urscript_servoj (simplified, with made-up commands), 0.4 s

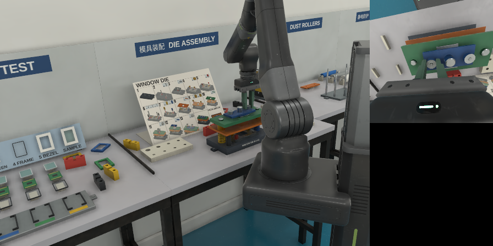R joints 53 28 101 0 51 167, 254 -362 156, 0 0 -100, 64 77 0, 23. Torso joints 464. Base. Camera -31 966 600, 38 -86 -35, -92 -38 -7
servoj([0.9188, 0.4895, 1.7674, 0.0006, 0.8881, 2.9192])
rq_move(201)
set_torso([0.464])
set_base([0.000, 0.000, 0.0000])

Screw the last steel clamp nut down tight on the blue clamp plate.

servoj([0.9181, 0.4903, 1.7679, 0.0012, 0.8878, 2.9155])
rq_move(166)
set_base([0.000, 0.000, 0.0001])
